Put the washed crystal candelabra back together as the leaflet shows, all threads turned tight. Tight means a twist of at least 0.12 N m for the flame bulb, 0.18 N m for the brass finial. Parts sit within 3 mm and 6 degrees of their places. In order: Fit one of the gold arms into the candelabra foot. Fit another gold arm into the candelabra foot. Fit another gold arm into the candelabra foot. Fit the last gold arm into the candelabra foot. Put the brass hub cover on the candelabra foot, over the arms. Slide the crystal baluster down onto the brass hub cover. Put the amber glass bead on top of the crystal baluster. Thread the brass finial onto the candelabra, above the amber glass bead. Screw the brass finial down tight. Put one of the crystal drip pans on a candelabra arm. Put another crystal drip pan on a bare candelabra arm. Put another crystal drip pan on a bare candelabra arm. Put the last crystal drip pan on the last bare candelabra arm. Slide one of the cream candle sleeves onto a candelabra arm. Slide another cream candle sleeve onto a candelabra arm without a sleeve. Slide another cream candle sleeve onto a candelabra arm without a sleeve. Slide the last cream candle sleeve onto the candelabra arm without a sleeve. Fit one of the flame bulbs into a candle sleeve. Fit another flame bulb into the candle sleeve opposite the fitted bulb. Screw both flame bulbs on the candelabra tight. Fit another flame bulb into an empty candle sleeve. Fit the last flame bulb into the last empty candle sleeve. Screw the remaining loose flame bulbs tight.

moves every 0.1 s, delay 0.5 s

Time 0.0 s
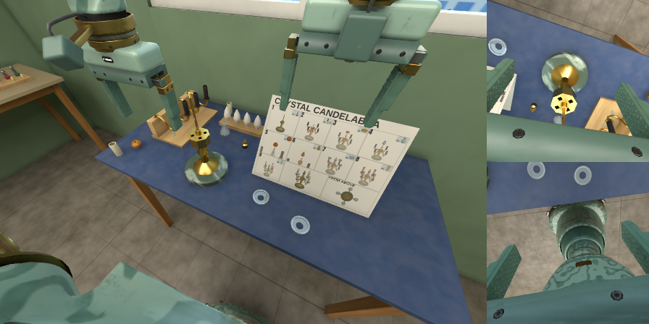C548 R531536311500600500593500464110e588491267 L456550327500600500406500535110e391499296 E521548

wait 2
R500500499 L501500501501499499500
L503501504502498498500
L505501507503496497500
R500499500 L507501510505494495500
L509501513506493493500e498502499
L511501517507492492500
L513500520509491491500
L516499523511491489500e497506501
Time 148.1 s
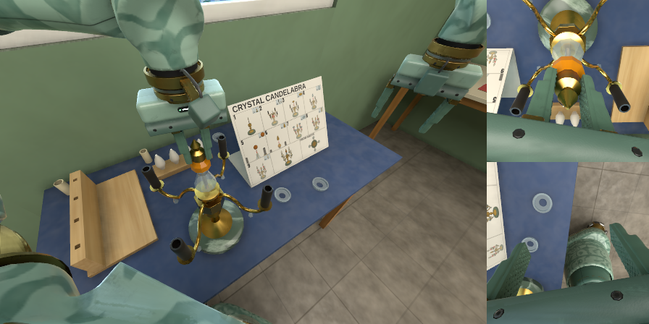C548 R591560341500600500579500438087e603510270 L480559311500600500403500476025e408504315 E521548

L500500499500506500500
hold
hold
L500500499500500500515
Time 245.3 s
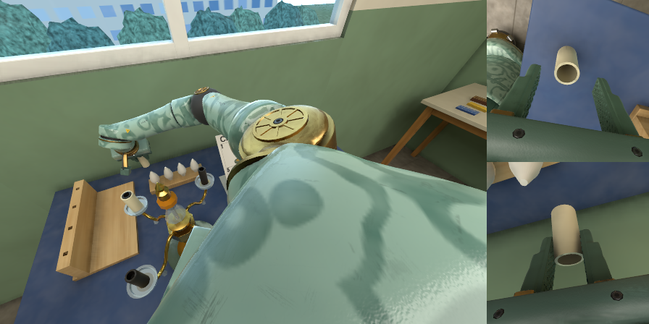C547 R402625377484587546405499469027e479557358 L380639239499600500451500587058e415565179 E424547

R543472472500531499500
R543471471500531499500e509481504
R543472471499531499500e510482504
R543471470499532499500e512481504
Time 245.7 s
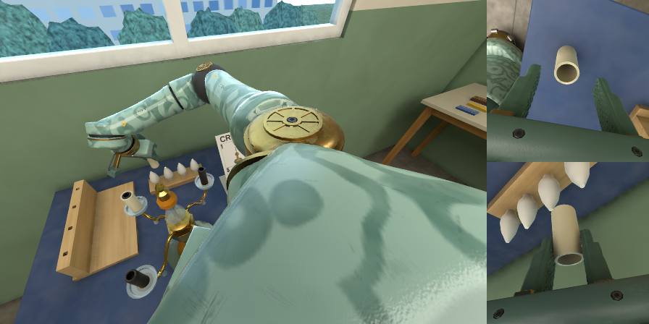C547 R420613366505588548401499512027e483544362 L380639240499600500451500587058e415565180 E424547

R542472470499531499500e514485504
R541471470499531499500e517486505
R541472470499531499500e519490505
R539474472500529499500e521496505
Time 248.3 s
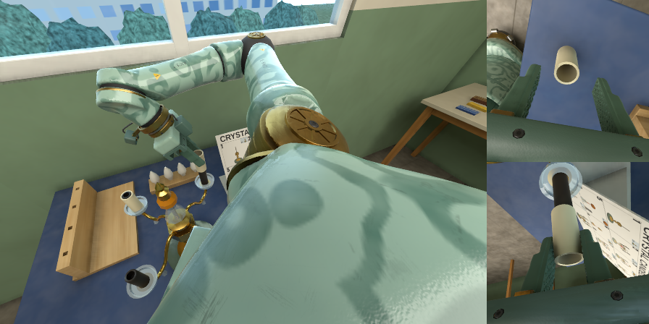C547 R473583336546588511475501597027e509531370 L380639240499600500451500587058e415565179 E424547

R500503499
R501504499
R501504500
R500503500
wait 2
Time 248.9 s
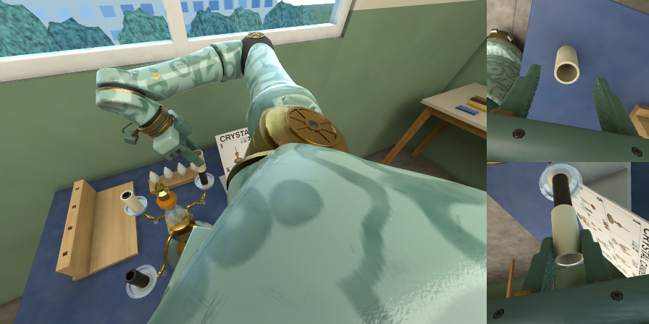C547 R473584336546588511475501597027e509531369 L380639240499600500451500587058e415565179 E424547

hold
R501510499 L500509499
R501521499 L500519498
R500528499 L500524498
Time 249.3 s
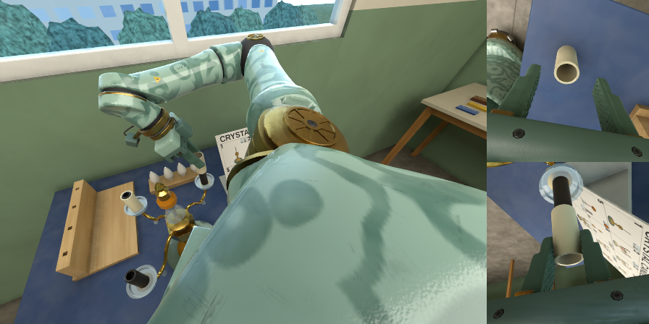C547 R473585336546588511475501597027e509532369 L380639240499600500451500587058e415565179 E424547

R499528498 L500521499
R500522499 L500513500
R501514499 L500504500500500500460
R501506499 L500500500500500500460
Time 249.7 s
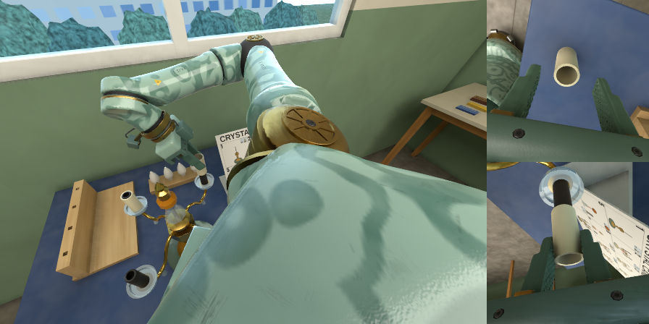C547 R473588336546588511475501597027e508532370 L380642239499600500451500587058e415566180 E424547

L501499500500500500460
L500499500500500500472
R500500499500500500515
hold
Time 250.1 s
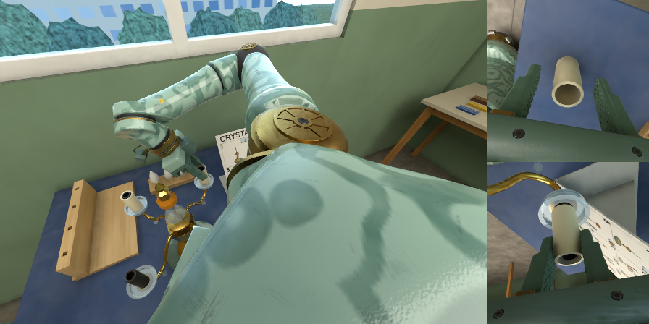C547 R473598336546588511475501597027e507536369 L380649239500600500451500587058e418570182 E424547

hold
hold
hold
hold
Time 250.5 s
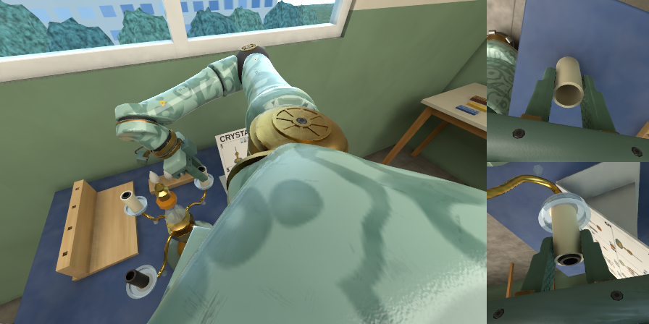C547 R473599336546588511475501597027e507537369 L380649239500600500451500587027e418570182 E424547

R501498500 L501498499
R501489500 L501489499
R500478500500499500518 L502478500500501500500
R499470500495491500500 L510466504500505500500
R498469502490482501500 L521461508500509500500
R494476507485472502500 L531460512500510500500
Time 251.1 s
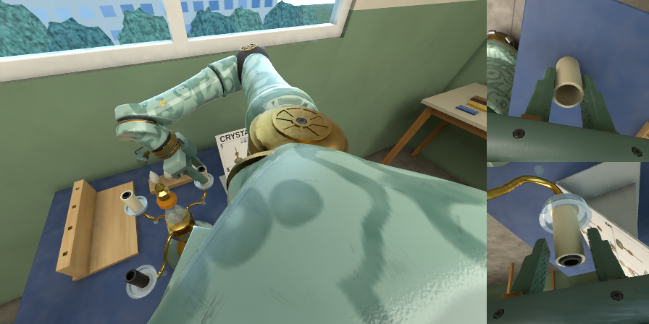C547 R473599336546588511475501597042e507537369 L380649239500600500451500587027e418570183 E424547

R489488512483464503500 L537462514500510499500
R483503518482460503500 L541463516499511499500
R479516523482459503500 L541464516499511499500
R477524527483459503500 L542465517499511499500
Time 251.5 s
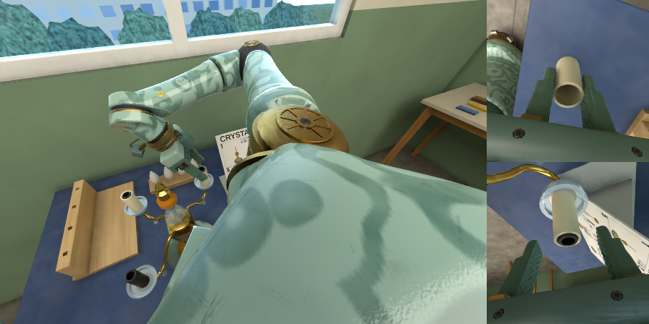C547 R473592336545588511470504595060e508534370 L382641240499600500454500589027e416566179 E424547

R476527528485458504500e499501501 L542464517500511499500
R475527529486457505500 L542464516500511499500
R475526528487457506500 L542463516500511499500
R476527528488458506500 L542464517499511500500
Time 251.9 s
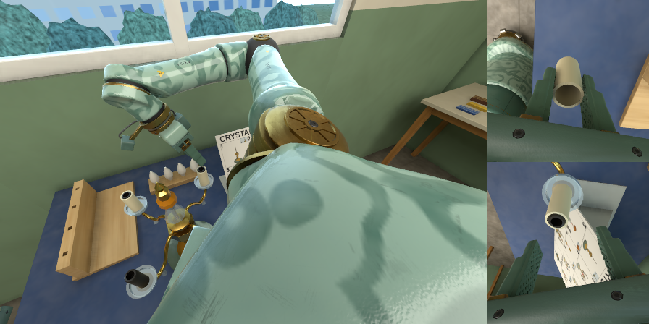C547 R468586341537592509430522568060e512532370 L395625246499600500467499594027e412558177 E424547

R475527529489457506500 L542464517499511500500
R475527529490457506500 L541464517500511499500
R475527528491456507500 L541464516500511499500
R476527526493457507500 L541465516500511499500e507482529
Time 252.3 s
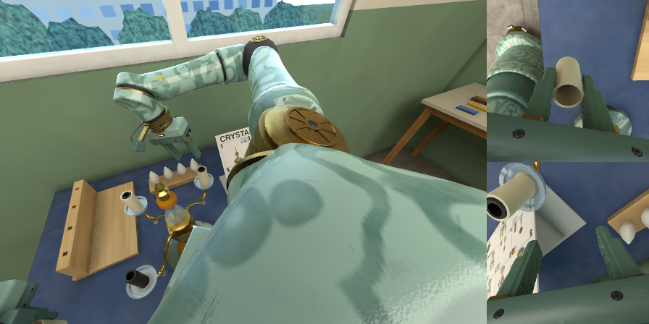C547 R458597352528596506404528510060e511533370 L412610253499600500482499598027e411550181 E424547

R478528525494457507500 L541466516500511499500e510483532
R481532520495456508500 L542470517500513500500
R486533515496458508500 L540479516500514500500
R492528508498467506500 L528496511500511500500
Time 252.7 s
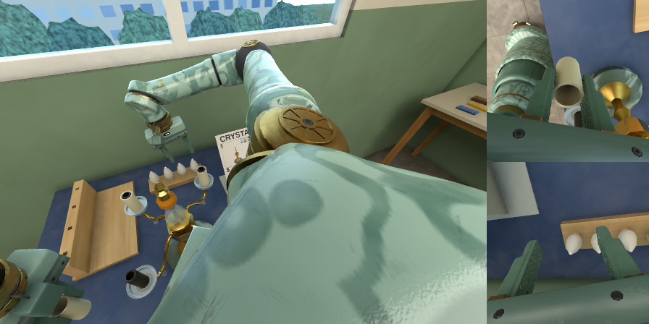C547 R448608364518598503416517449060e508535369 L429595260499600500498500600027e411541190 E424547

R496520503499478505500 L513511504500507499500
R498512500500487503500e499502500 L504513500500504499500
R499505500500494502500e499499500 L501507500
R500501500500498501500 L501503500
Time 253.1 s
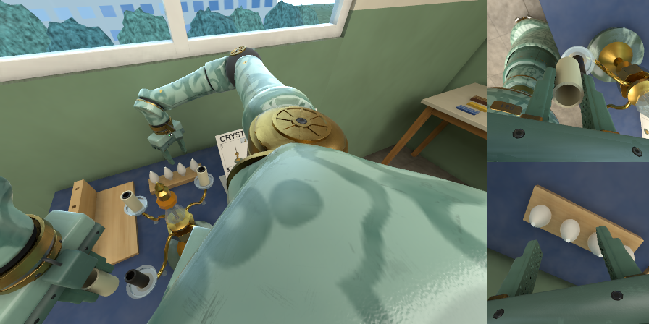C547 R438620374508600501462504408060e502538369 L446581267499600500514500599027e415533203 E424547

hold
hold
hold
hold
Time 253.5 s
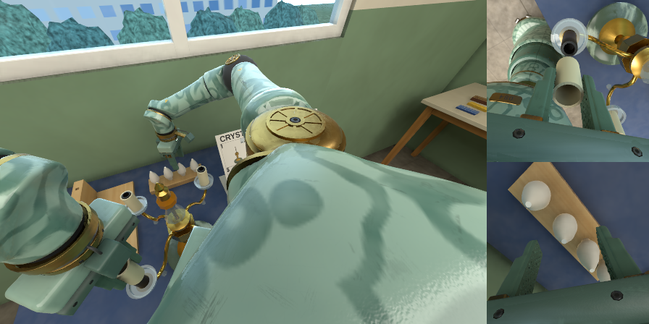C547 R436629376501600500497500400060e500541368 L454582270500600500526500596027e418534209 E424547

L500499500
hold
hold
L494501501
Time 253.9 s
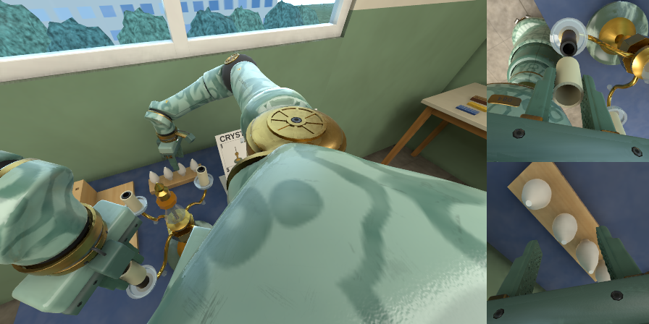C547 R436630376500600500499500400060e500541368 L454583270500600500527500596027e417534209 E424547

L488502502501500499500
L488503501
L492503501
L496502500
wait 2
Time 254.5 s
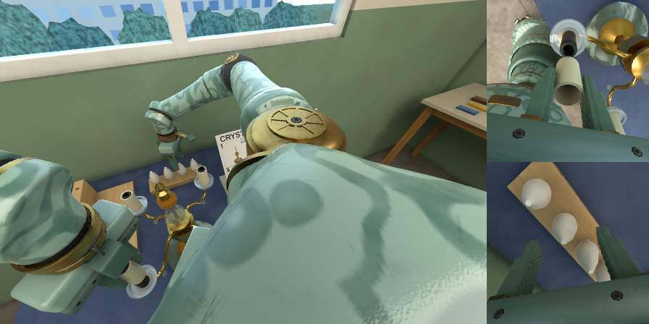C547 R436630376500600500499500400060e500541368 L453583271500600500527500596027e417534209 E424547

hold
hold
L501500499
L501502499
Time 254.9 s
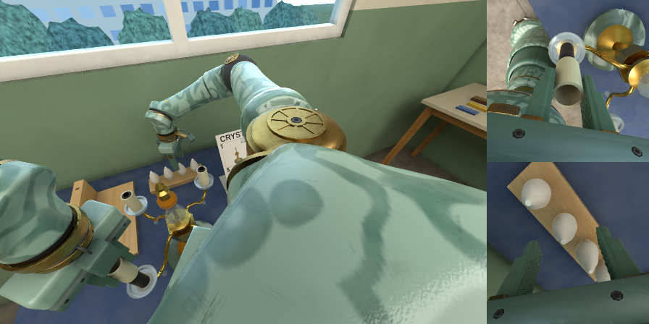C547 R436630376500600500499500400060e500541368 L449585271501600501526499596027e416535207 E424547

L500504499
L500505500
L500504500
L501502500
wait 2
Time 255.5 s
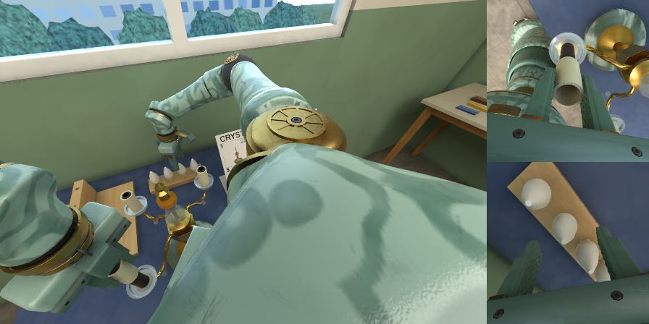C547 R436630376500600500499500400060e500541368 L449585271501600501527499596027e416535207 E424547

R498505502 L500510500
R497512504 L500521500
R498518504 L500528501
R499520502 L500527501
R500521500 L501522500
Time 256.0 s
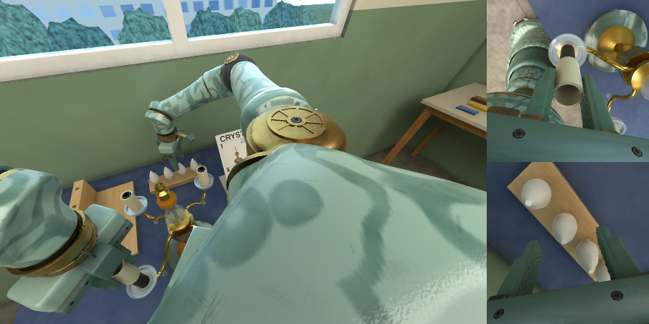C547 R436630376500600500499500400060e500541368 L449587271501600501526499596027e416536207 E424547

R500522499 L501514500
R500520500 L500507500
R500516501 L500502500500500500515
R501509500
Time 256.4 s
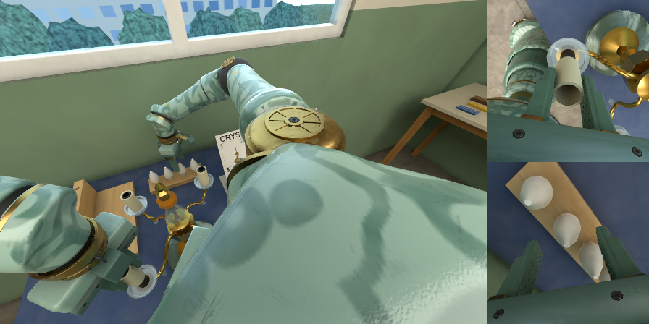C547 R435635377500600500499500400060e497543367 L449594271501600500526499596027e417541207 E424547

hold
L501499500
R500499500500500500460
R500500500500500500460
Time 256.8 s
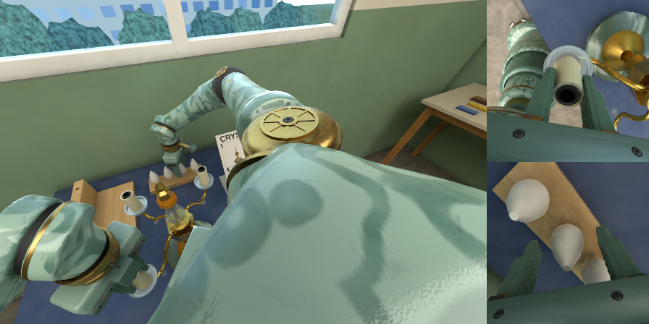C547 R435644377500600500499500400060e494548366 L449601271501600501527499596027e417545206 E424547

R500500500500500500460
R501500500500500500466
L500498499
L500490499
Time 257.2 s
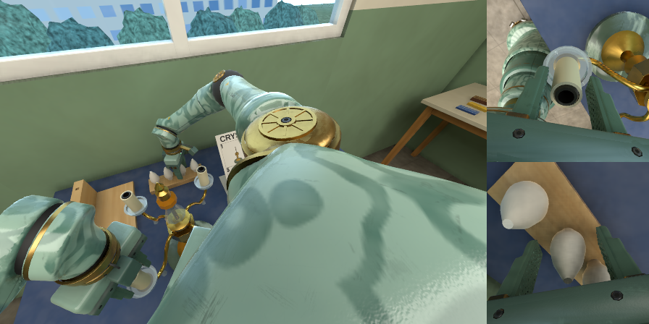C547 R435646377500600500499500400060e493549365 L449601271501600501527499596042e417545206 E424547

L500479499500499500518
L500468498500495500500e498485499
R500498499 L497464493500490500500
R500489499 L488473479500483500500
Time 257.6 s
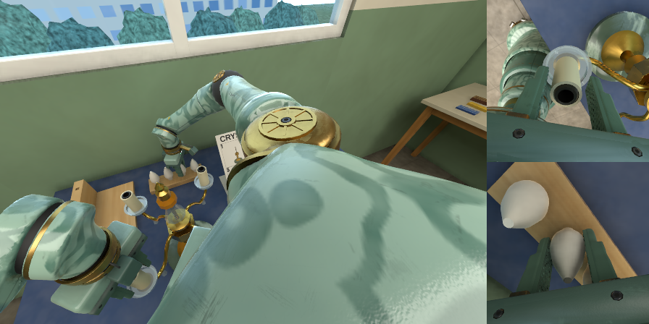C547 R435646378500600500499500400033e493549365 L449601271501600501527499596042e417545206 E424547

R500477499500498500500 L479487465500478500500
R500464499500490500500 L473502456500477500500
R500455498500480500500 L472511453499479500500
R500449496500470500500 L472515453499480500500
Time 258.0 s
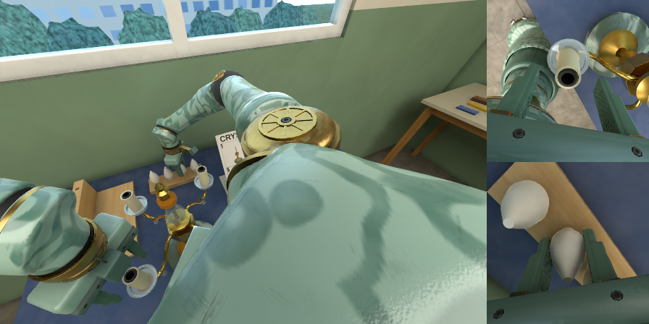C547 R435646378500600500499500400033e493549365 L449591270501600501522499598060e416540206 E424547

R501447491500463500500 L473516455499480500500
R501447484500459499500e513479503 L473516454499480500500
R501450477500458499500e510480502 L473516453499480500500
R500454468499456499500 L472516453499480500500
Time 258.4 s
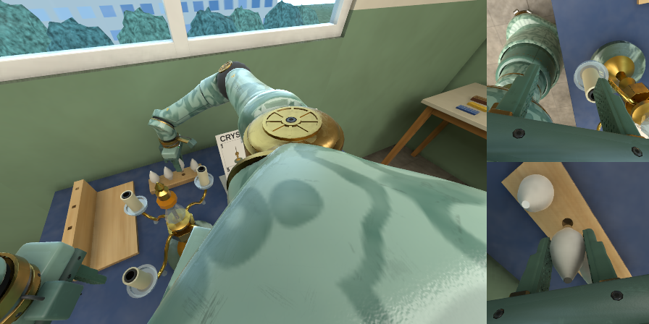C547 R435635377500600500509500400033e497545367 L440587256500600502492498600060e412539193 E424547

R500460462499457499500 L473515454499480500500
R500466455500457499500 L472515454499480501500
R501473451500460499500 L473515455500481501500
R501478447500461499500 L473515454500480500500
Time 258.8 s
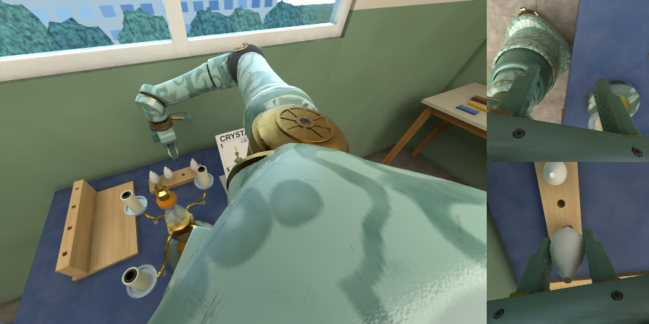C547 R435613373499600501558501419033e504536369 L429593237500600501464499593060e410544170 E424547

R501481446499463499500 L473515455499480500500
R501483446499464499500 L473515455499481500500
R501483446499464500500 L473515455500481500500
R501483445499463500500 L472515454500480500500
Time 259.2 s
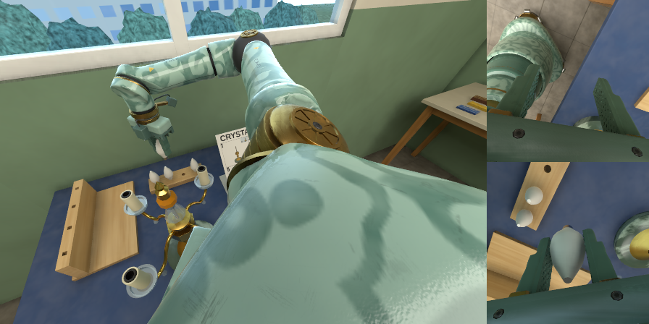C547 R436597356499600501595501467033e507530369 L417599217500600501439499579060e415548148 E424547

R501482445499464499500 L473515455500480500500
R501483445500463499500e467478485 L472514455499480501500
R500483445500463500500e465477481 L473515455499481501500
R501483445499463500500e465481479 L473515455500480500500
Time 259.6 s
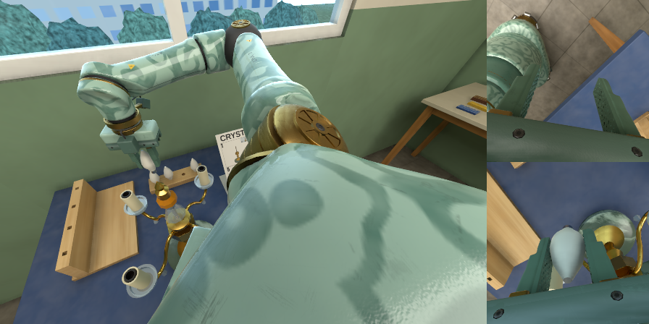C547 R436590334500600501598500520033e501526368 L406606198500600501419500559060e424550130 E424547

R501483445499464499500 L473515455500480500500
R501483445499464499500 L473514455500480500500
R501483444499463500500 L473515455500481501500
R501483444499463500500 L473515455500481501500
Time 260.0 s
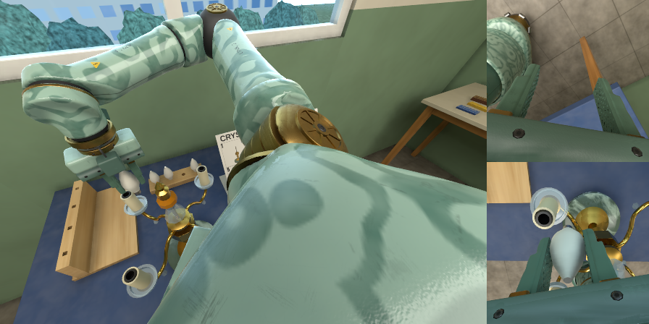C547 R436583312500600501575499567033e489519363 L395613179500600500406500533060e433551120 E424547

R501483445499464500500 L475514458500482500500
R500484446499463499500 L479511467500485500500
R500488449500464499500 L485508477499489501500
R500499464499470500500 L492504488499494501500
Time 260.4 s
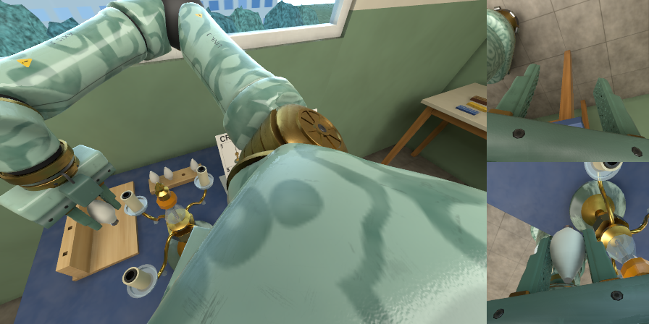C547 R437576289500600501531499595033e474511353 L383619160500600500400500505060e438551116 E424547

R501509479499477500500
R501509493499487500500
R501504498
hold
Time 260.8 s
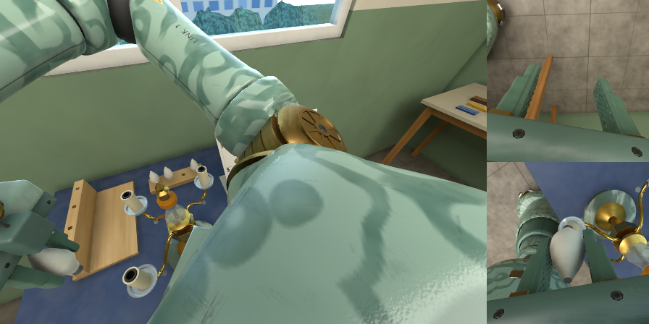C547 R437570267500600501479499598033e461505337 L374625144501600501402501481060e438553116 E424547

hold
hold
B500501497
B500502491
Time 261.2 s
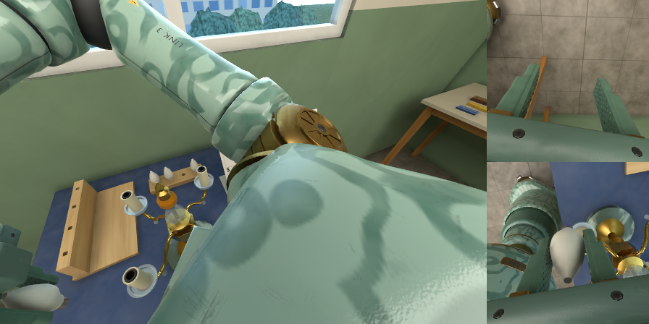C547 R437572259500600500453500588033e455504328 L373626141500600500403500477060e438553116 E424547

B500504485
B500505479
B500507472
B500509466
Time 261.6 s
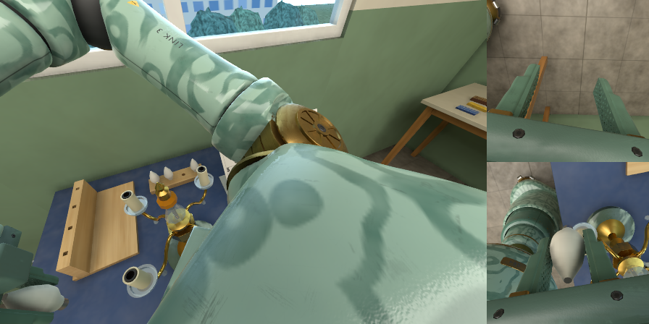C547 R437572259500600500453500588033e454505328 L373626141500600500403500478060e438553116 E424547

B500510460
B500512454
B500513449
B501514444
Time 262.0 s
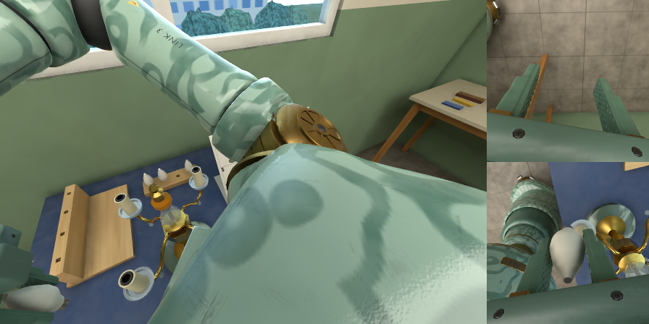C547 R437572259500600500453500588033e453505328 L373626142500600500403500478060e439553116 E424547

B501516438
B501517434
B501518431
B501519427
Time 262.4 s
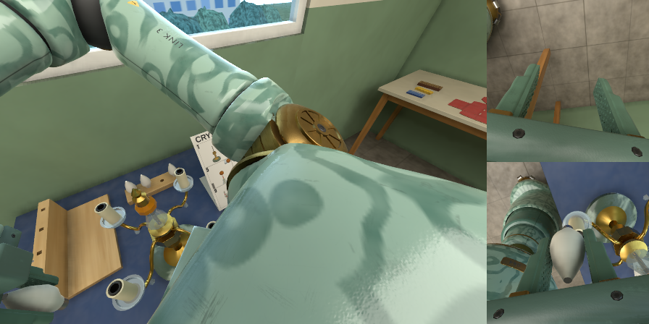C547 R437572259500600500453500588033e453505328 L373625141500600500403500478060e440553116 E424547

B501520422
B501520420
B501521418
B501522415
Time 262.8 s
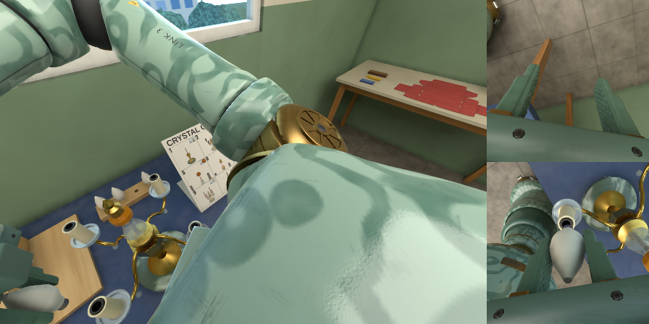C547 R437572259500600500453500588033e452505328 L373626142500600500403500478060e441553116 E424547

B501522413
B501522412
B502522413
B502523412
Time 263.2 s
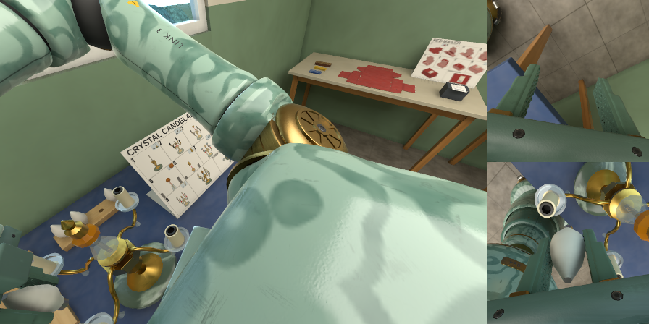C547 R437572259500600500453500588033e452505328 L373626141500600500403500478060e441553115 E424547

B501523411
B501522412
B501522415
B501522416
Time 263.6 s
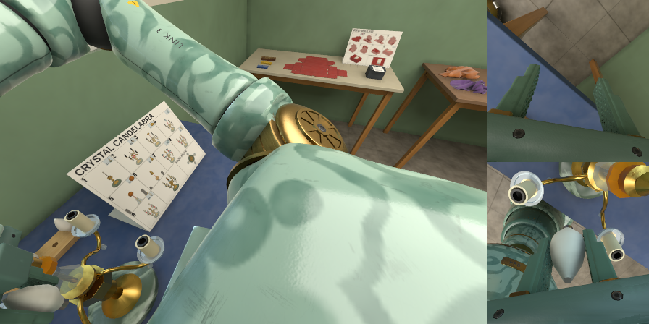C547 R437572259500600500453500588033e452505328 L373626141500600500403500478060e442553115 E424547

B501521416
B502520421
B501520422
B501519426
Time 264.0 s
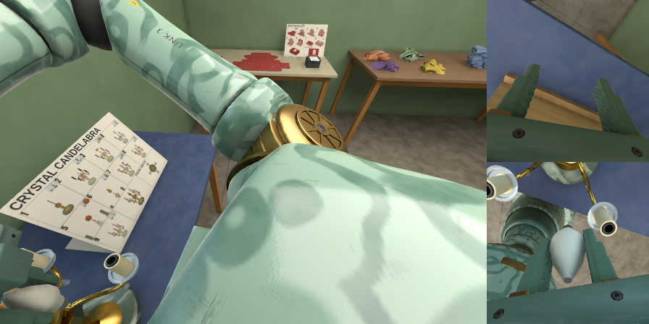C547 R437572259500600500453500588033e452505328 L373626142500600500403500478060e441553115 E424547

B501518430
B501517434
B500516439
B500514444
